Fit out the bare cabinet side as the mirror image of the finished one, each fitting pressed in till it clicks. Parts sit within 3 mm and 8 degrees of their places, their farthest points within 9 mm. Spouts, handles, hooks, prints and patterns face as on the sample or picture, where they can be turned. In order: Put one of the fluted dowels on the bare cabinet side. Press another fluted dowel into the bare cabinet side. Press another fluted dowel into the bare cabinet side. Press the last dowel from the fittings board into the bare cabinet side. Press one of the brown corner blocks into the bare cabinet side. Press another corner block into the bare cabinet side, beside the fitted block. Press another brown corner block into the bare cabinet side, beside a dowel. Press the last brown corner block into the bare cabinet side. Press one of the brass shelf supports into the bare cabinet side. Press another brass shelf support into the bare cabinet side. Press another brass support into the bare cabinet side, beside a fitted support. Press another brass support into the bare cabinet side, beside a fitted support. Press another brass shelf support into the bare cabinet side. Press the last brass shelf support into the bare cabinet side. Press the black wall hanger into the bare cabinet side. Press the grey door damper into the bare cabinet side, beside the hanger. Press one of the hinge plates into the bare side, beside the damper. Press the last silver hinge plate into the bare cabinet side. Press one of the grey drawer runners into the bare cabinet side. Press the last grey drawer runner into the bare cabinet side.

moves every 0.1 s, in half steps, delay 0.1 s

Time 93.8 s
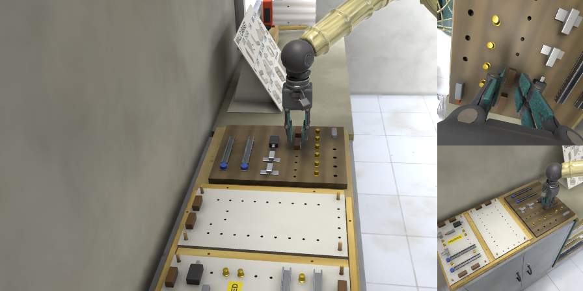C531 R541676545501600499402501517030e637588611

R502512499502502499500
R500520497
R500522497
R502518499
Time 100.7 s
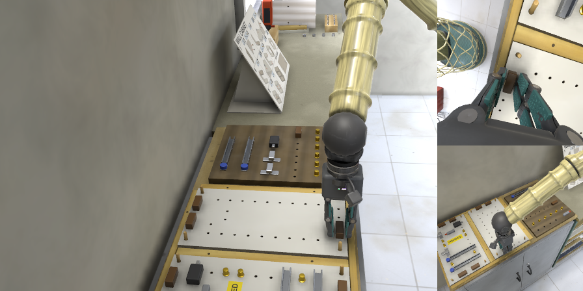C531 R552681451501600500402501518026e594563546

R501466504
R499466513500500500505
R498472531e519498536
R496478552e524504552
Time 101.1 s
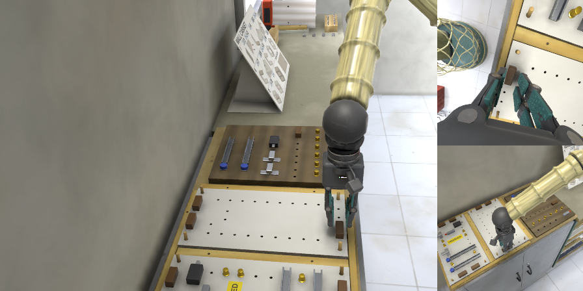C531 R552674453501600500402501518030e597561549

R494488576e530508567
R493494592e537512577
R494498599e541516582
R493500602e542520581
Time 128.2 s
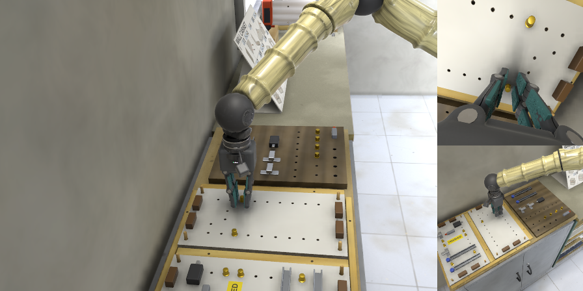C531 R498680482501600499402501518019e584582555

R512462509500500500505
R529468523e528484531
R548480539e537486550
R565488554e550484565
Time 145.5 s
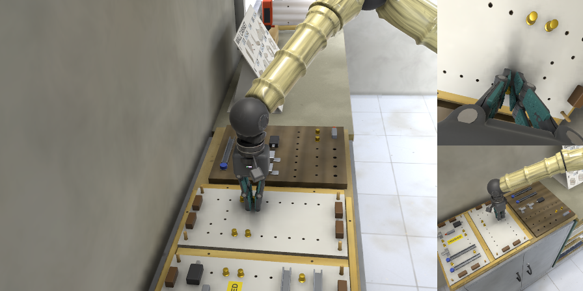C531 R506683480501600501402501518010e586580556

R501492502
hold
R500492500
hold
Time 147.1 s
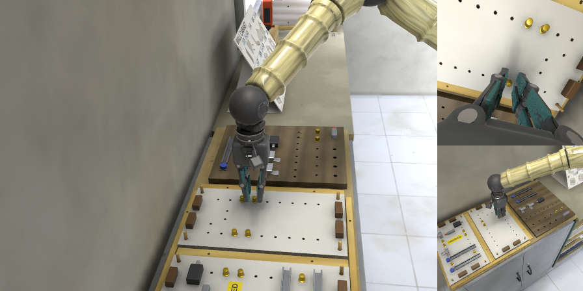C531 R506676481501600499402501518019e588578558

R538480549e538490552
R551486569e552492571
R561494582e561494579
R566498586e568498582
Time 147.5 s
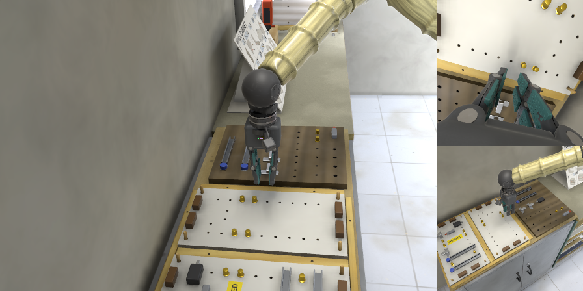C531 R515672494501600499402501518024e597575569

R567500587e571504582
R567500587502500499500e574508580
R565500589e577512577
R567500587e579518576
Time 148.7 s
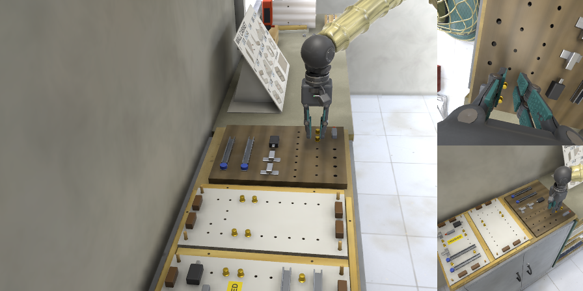C531 R555674545500600499402501518024e647590616

R506510508
R502506503
hold
hold
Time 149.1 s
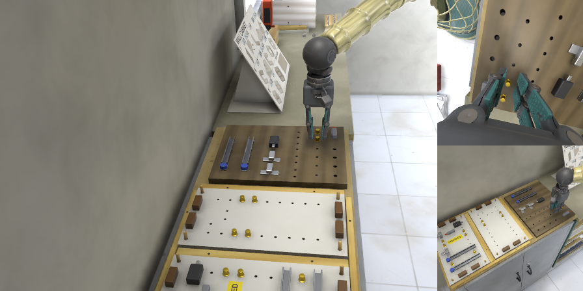C531 R556676547501600499402501518024e649592618

hold
R500510497
R500520497
R502524499
R502520499
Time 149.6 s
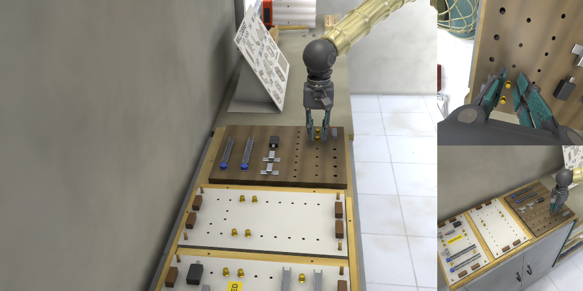C531 R556678547501600500402501518024e648592618

R502514499
R499510498
hold
hold
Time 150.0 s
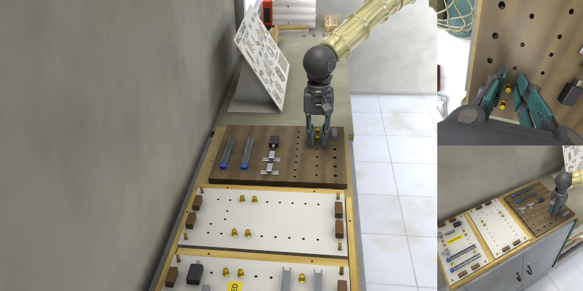C531 R556682547501600500402501518024e647593618

R502500499500500500476
hold
hold
hold
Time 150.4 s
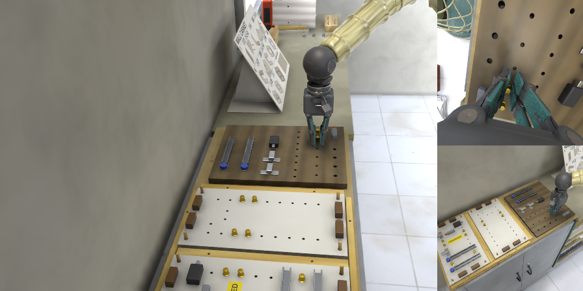C531 R556682547501600500402501518010e647593618

R499496498
R499482498
R500468497e507496500
R500460493e505490496
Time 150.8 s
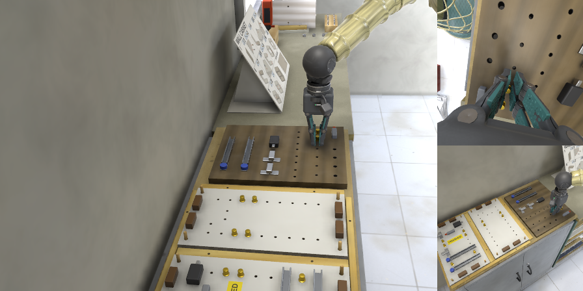C531 R556681547501600500402501518010e648592618

R498458484e497482490
R492466462e479470478
R485476439e461460464
R478486417e442452448
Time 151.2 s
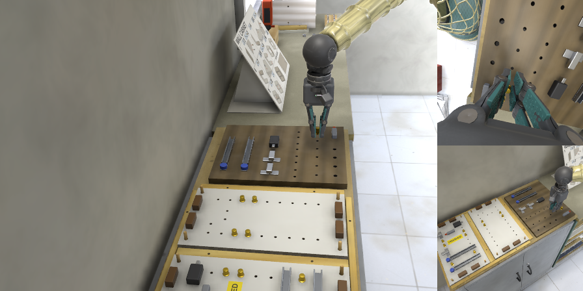C531 R555673543501600500402501518010e647588615

R476494401e431452439
R476498393e426454433
R473498393e428460429
R473498393e429466428
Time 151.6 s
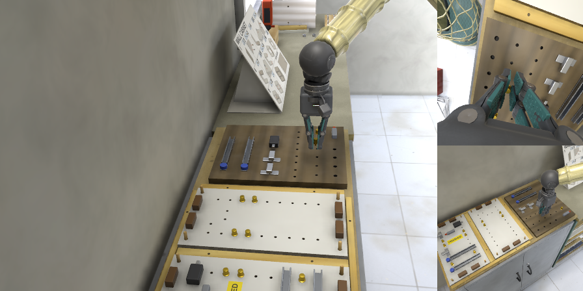C531 R550671522502600501402501518010e632577602

R474500395e431470427
R476500393e433474423
R473500393e436478420
R473500393e438482419
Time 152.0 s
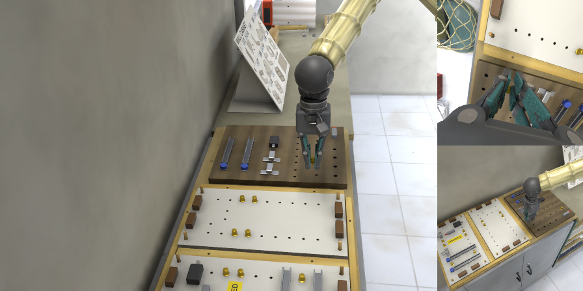C531 R544671499502600500402501518010e616570585

R474498395e442484418
R476500393e444488417
R474500395e447492415
R473502396e449496414
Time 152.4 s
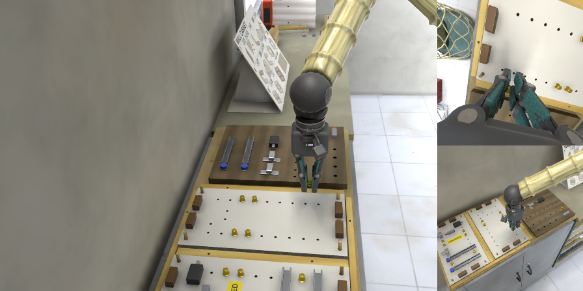C531 R539671476502600500402501518010e602566566

R473504396e453500416
R478510407e457504422
R481514420e464508434
R484520442
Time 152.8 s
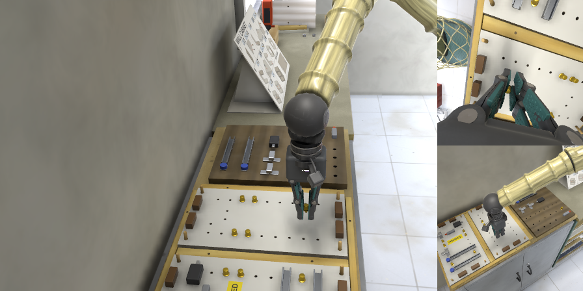C531 R533672454502600500402502518010e592566547

R490524463
R495524479498500501500
R497520492
R499510498
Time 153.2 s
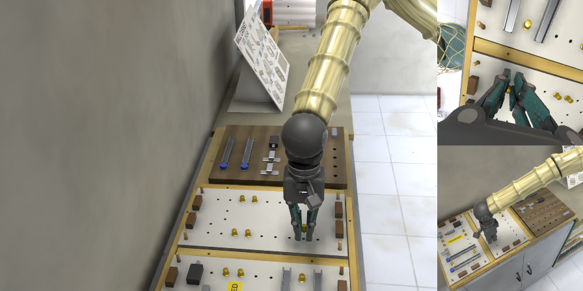C531 R531677445501600500402501518010e586568538

hold
R500500500
hold
hold
hold
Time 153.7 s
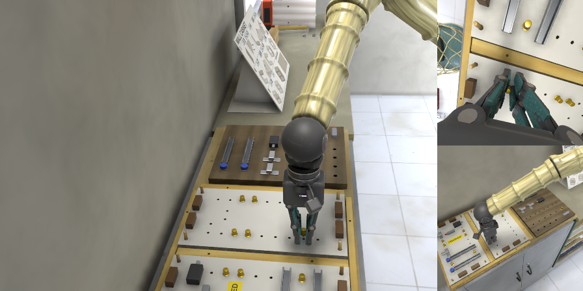C531 R530679444501600500402501518010e586569538

R500502500
R501506502
R501508502
R500508500
R500508500
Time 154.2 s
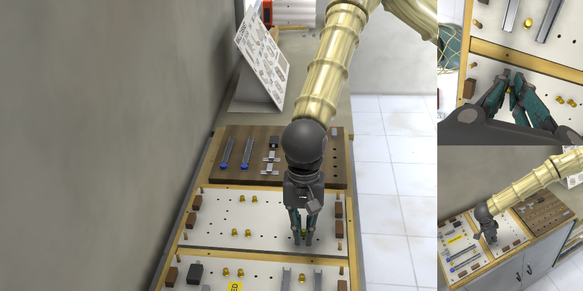C531 R531680445501600500402501518010e586569538

R500510500
R500516500
R500524500
R500526500
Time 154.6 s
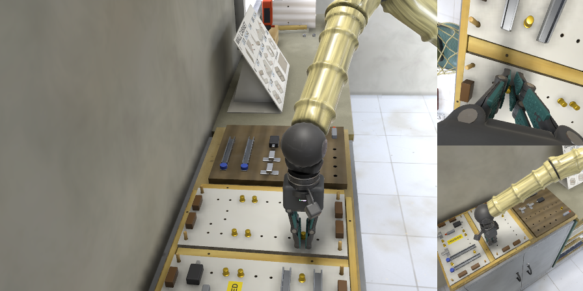C531 R530682445501600500402501518010e585570537

R500534500e487518502
R500538500
hold
R498520501
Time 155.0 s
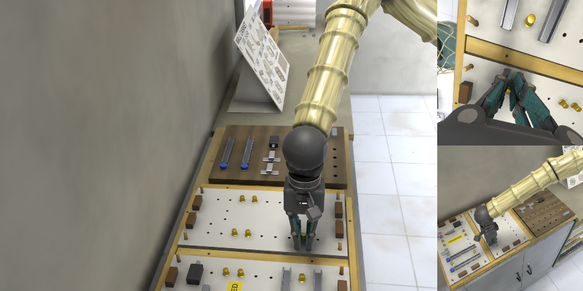C531 R531683444501600501402500518010e584571536

R500506500
R500498500
R500492500
hold
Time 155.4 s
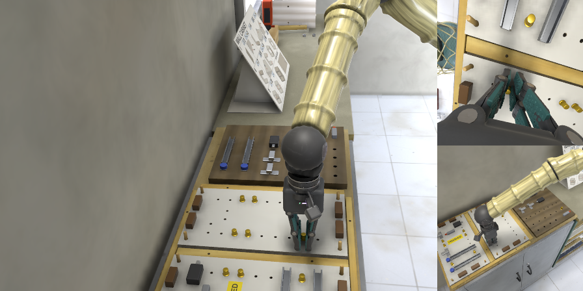C531 R531683444501600500402501518010e584571537

R500492500
hold
hold
R500494500500500500510
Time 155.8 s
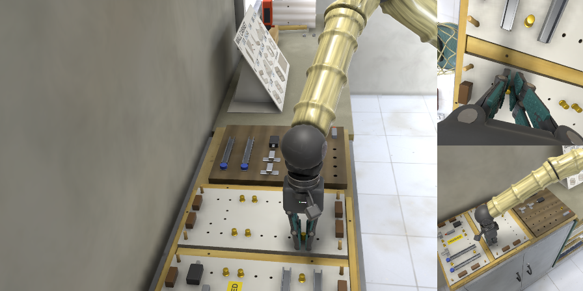C531 R530683445501600500402501518010e584570537

R500496500500500500509
hold
hold
R500498500
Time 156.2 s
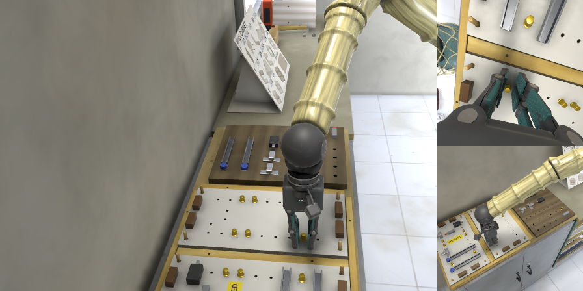C531 R530682445501600499402501518019e585570537

R500484500
R501472502
R504464505
R505462514500500500506e517490523
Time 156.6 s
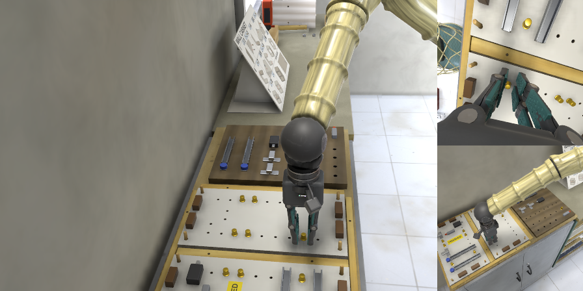C531 R531678445501600499402501518019e586569538

R509470536
R514480559
R519488580
R524494597e543500585
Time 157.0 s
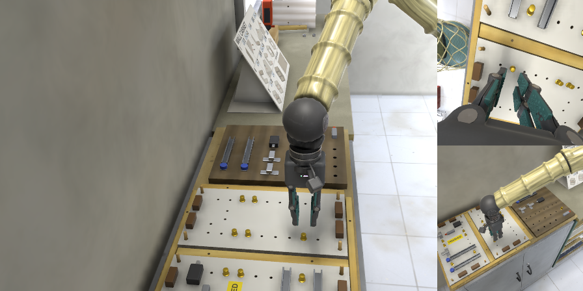C531 R533672455501600499402501518025e591566546

R524498604e545506591
R523500605e548506589
R524500604e552508584
R526500603e556512583
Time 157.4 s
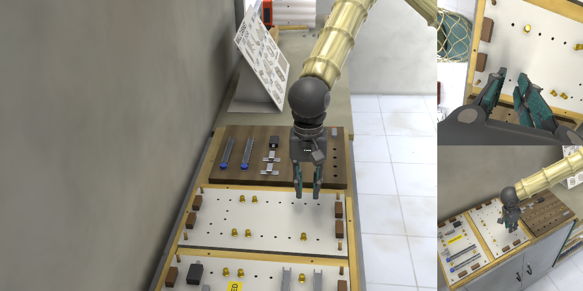C531 R538672477501600499402501518025e601567565

R526498603e558516582
R524500604e559520580
R524500604e563522578
R524500604e566526576
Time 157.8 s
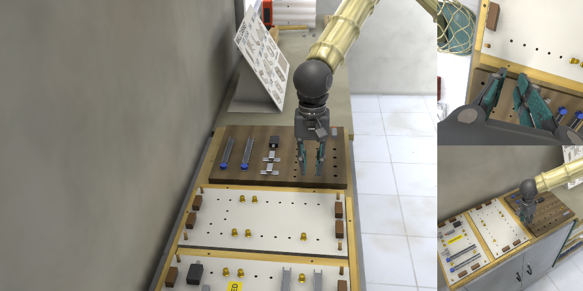C531 R544672500501600499402501518025e615570584

R524498604e567530575
R524498604e569534571
R526500605e570540568
R526500605504500499500e573542565
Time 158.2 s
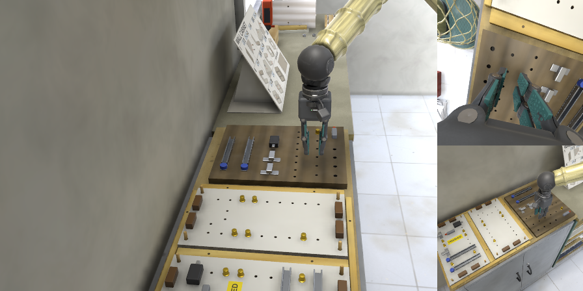C531 R550672523501600498402501518025e630577601

R524500604e572546561
R523502602e570550558
R520504592e561550549
R517508577
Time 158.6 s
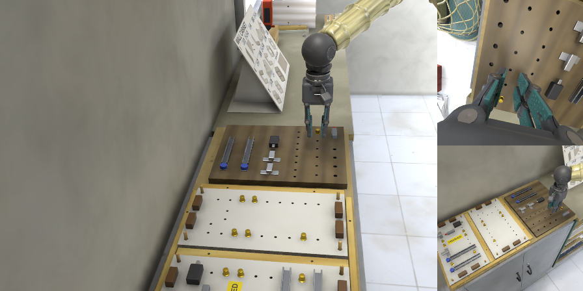C531 R555672545501600499402501518025e647589615

R513510558
R508512538
R504512522
R502510509
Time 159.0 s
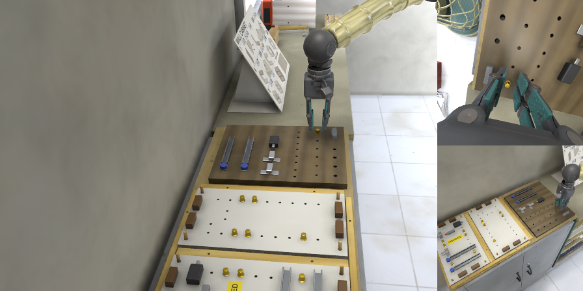C531 R558675557501600499402501518025e656597622

R500504503
hold
hold
hold
R500510497
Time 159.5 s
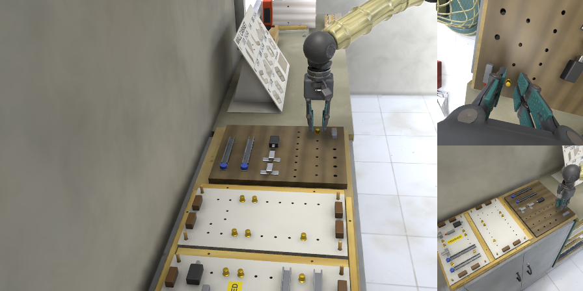C531 R558676558501600500402501518025e656598623

R500520497
R500524497
R499522498
R500516500
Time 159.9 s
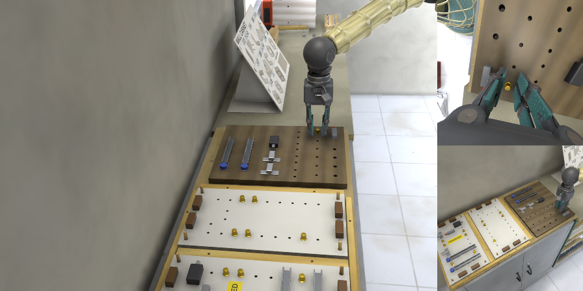C531 R558680557501600500402501518025e655599623

R502510499
hold
hold
R499500498500500500475
